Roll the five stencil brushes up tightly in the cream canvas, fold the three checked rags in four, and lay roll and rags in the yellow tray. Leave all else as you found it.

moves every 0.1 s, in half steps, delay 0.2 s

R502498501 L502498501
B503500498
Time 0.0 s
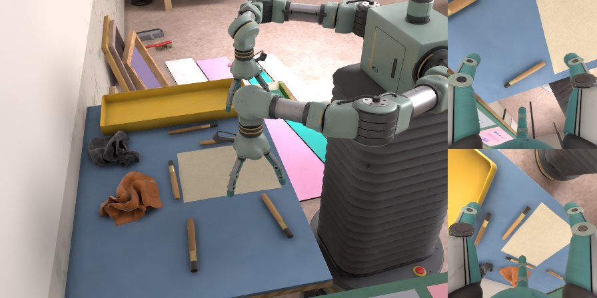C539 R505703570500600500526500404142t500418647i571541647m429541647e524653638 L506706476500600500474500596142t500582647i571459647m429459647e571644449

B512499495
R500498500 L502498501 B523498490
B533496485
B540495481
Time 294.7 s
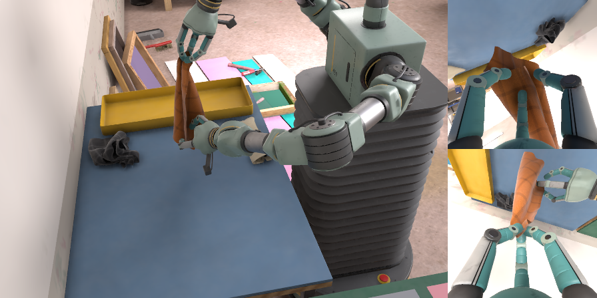C539 R466641528458591505490501401000t500492647i501508648m493501648e520597589 L463702519447547570420500439045t500530646i526485647m474485647e544647434

L500502521
hold
hold
hold
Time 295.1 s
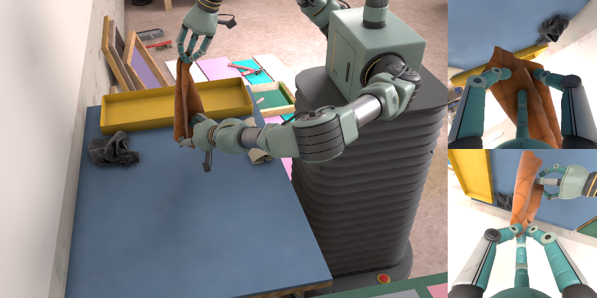C539 R466641528458591505490501400000t500492647i501508648m493501648e520597589 L463703523447547570421500439045t500530646i526485647m474485647e540644438

hold
hold
hold
hold
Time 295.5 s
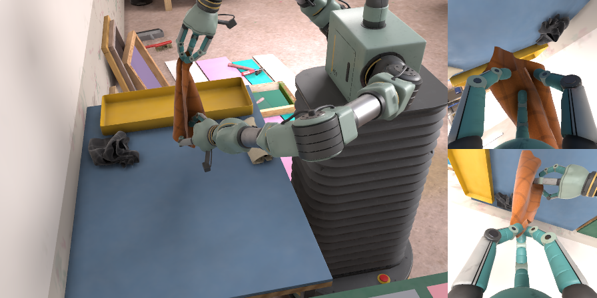C539 R466641528458591505490501400000t500492647i501508648m493501648e520597589 L462703523447547570421500439045t500530646i526485647m474485647e540644438

hold
hold
hold
hold
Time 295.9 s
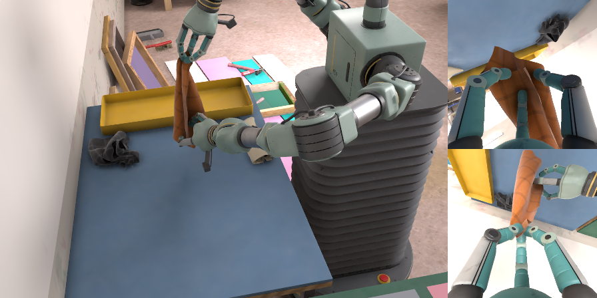C539 R466641528458591505490501400000t500492647i501508648m493501648e520597589 L462703523447547570421500439045t500530646i526485647m474485647e540644438

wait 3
L501496503t500498500i497502500m503501500
L499496502t500495500i495503500m505502500
L497498501i495503500m505503500
Lt500495500i495503500m505503500
L499496502t500495500i495503500m505503500
L499496502t500495500i495503500m505503500
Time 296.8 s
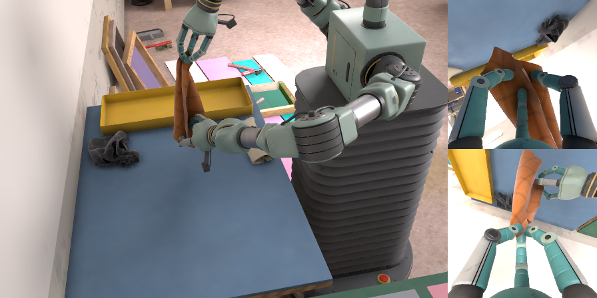C539 R466641528458591505490501400000t500492647i501508648m493501648e520597589 L462704523447547570421501439035t500526646i522487647m478487647e540645438

L497496501t500495500i495503500m505503500
L497498501t500495500i495503500m505503500
L497498501t500495500i495503500m505503500
Lt500495500i494503499m505503499
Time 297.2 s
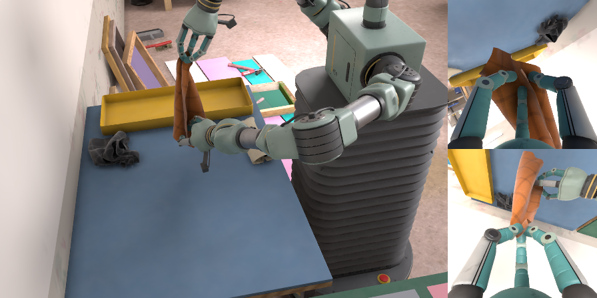C539 R466641528458591505490501400000t500492647i501508648m493501648e520597589 L461703522447547570421500439022t500520646i516491647m484491647e540646438

L499496502t500495500i494503499m505503499
L499496502t500495500i495503500m505503500
L497496501t500495500i496503500
L497498501t500495500i496503500m504502500
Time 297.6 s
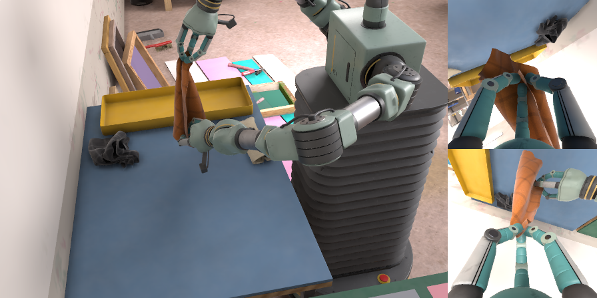C539 R466641528458591505490501400000t500492647i501508648m493501648e520597589 L460703522447547570421500439008t500513647i510494647m490494646e540647438

L497498501t500495500i495503500m505503500
Lt500494500i495503500m505503500
L499496502t500493499i493504499m506504499
Lt500495498i495504497m504503498
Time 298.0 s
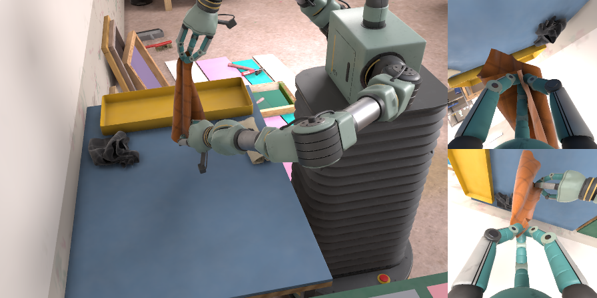C539 R466641528458591505490501400000t500492647i501508648m493501648e520597589 L459704522447547570421500439002t500510648i507495648m493495648e540648437

Lt500489494i487509491m512508492
Lt500483491i479513486m519513487
Lt500479488i476515482m522515483
hold
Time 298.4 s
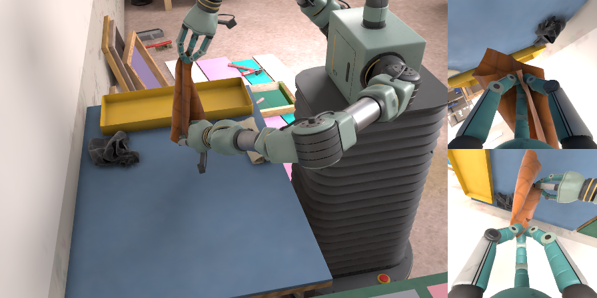C539 R466641528458591505490501400000t500492647i501508648m493501648e520597589 L459703521447547570421500439000t500509648i506495649m495495648e540648437

Li476515482
hold
hold
hold
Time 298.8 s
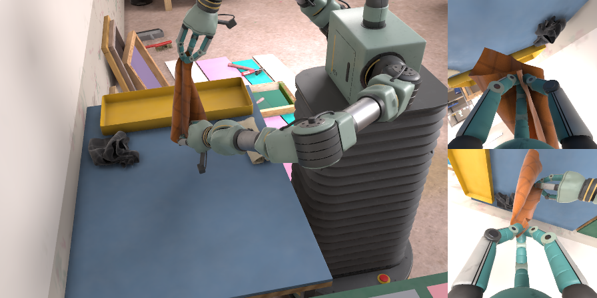C539 R466641528458591505490501400000t500492647i501508648m493501648e520597589 L459703521447547570421500439000t500508648i506496649m496495648e540648437

hold
hold
hold
hold
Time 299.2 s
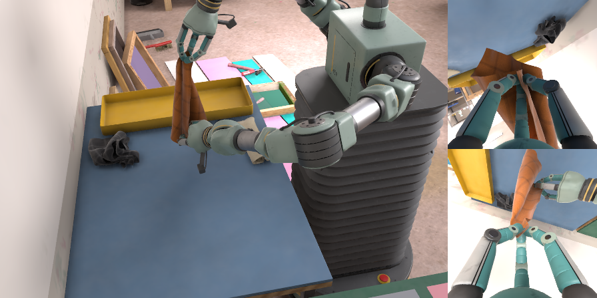C539 R466641528458591505490501400000t500492647i501508648m493501648e520597589 L459703521447547570421500439000t500508648i506496649m496495648e540648437

hold
L504496502499500502500
R508496507 L504494497495502502500
R517496511 L503490490489504503500
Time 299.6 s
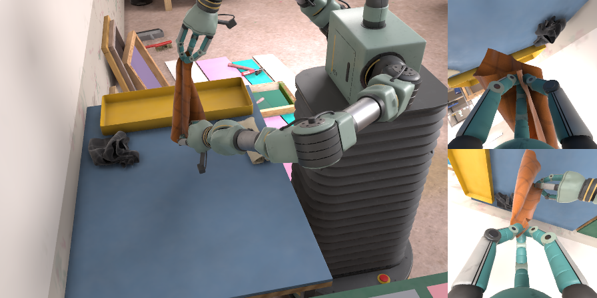C539 R466641528458591505490501400000t500492647i501508648m493501648e520597589 L459703521447547570421500439000t500508648i506496649m496495648e540648437

R527496517501500498500 L502484480484506505500
R534496521504502497500 L502478471478508506500
R540496527504502497500 L501472464471512507500
R545498527505502496500 L503470461467514507500
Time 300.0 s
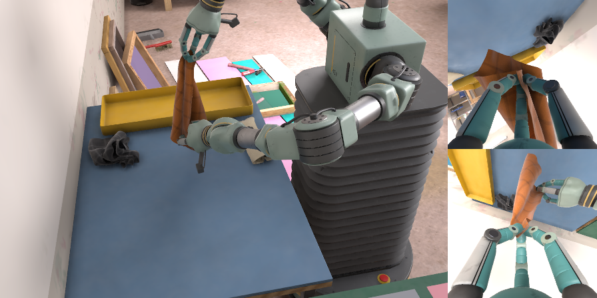C539 R469641529459591505490501400000t500492647i501508648m493501648e520596591 L459702519447551568419495442000t500509648i506496649m496495648e540646437

R546504528505502496500 L502468460467514507500
R546508528505502496500 L503466461468514505500
R546514525505502496500 L503464461468516505500
R545518522505500496500 L505464462468518505500
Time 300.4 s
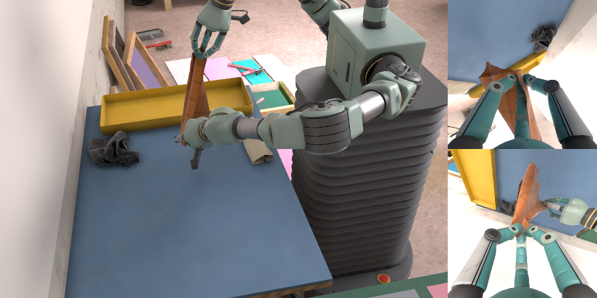C539 R476641534461592508489504401000t500492647i501508648m493502648e522594595 L459697511450561562415480451000t500509648i506496649m496495648e543639437

R545522522505500496500 L506462464468518505500
R543524521505500496500 L506462464469518503500
R541528520505502496500 L508462468469518503500
R538532518505502496500m524489483 L509464471470518504500
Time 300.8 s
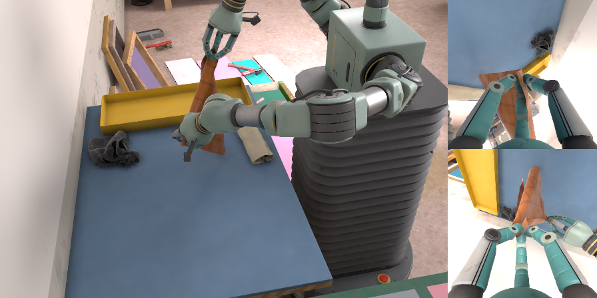C539 R484645537463592511489507401000t500492647i501508648m493502648e523592599 L460692504454571554411469465000t500509648i506496649m496495648e545632437

R537534516505502496500 L510464474471518502500
R536536513505502496500 L510464474471518502500
R535538510 L511462476470520500500
R532540508505502496500 L514462478470520500500
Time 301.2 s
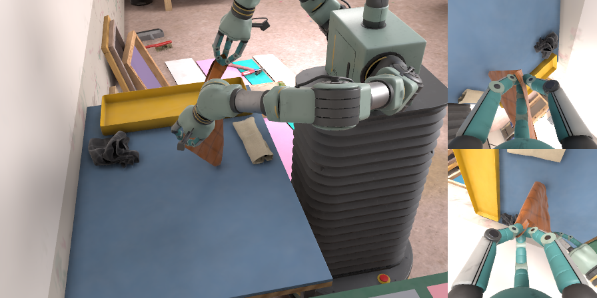C539 R491651540465593514488510401000t500493647i499508647m492501648e522593601 L461686497458579545409463482000t500508648i506496649m496495648e547626438

R532540508505500496500 L515460481471520498500
R531542506505500496500 L517460482473520499500
R530542503505500496500 L518458485473522499500
R527542501505502496500 L519458486473522499500
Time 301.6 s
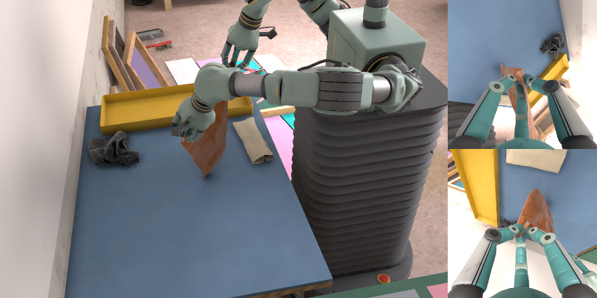C539 R496659541467593517488513402000t500493647i499508647m492501648e520595601 L463680493464586535408461500000t500508648i506496649m495495648e548619441

R523538499 L519462490476520498500
R521534500504502497500 L516466491479516497500
R515526501 L513474493485512499500
R512518502 L509480496489510499500
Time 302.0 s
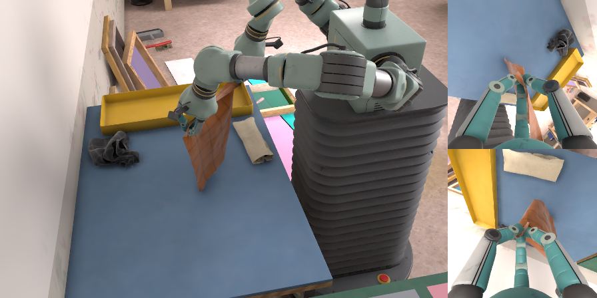C539 R501667541469593519487516402000t500493647i499508647m492501648e517598599 L467673490468591526409463518000t500508648i506496649m495495648e549613444

R510510503501500498500 L505488498494506499500
hold
hold
hold
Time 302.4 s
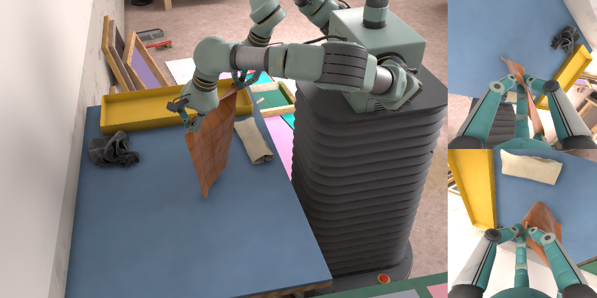C539 R502670540470593520487517402000t500493647i499508647m492501648e516599597 L468670489471593522410466526000t500508648i506496649m495495648e550609447

hold
hold
hold
hold
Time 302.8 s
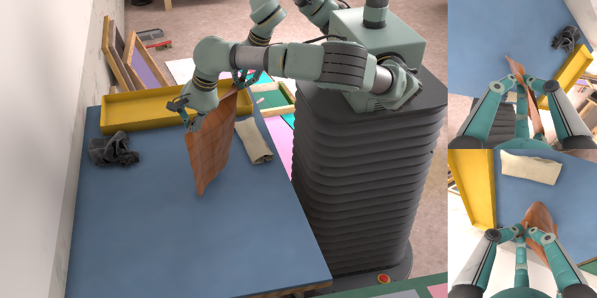C539 R502670540470593520488517402000t500493647i499508647m492501649e516600597 L468670489471593522410466526000t500508648i506496649m495495648e549609447

hold
hold
hold
hold
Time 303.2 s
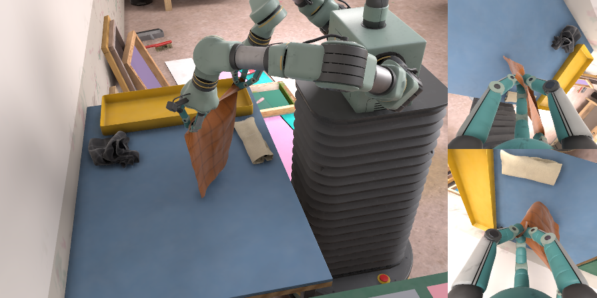C539 R502670540470593520488517402000t500493647i499508647m492501649e516600597 L468670489471593522410466526000t500508648i506496649m495495648e549609447

hold
hold
hold
hold
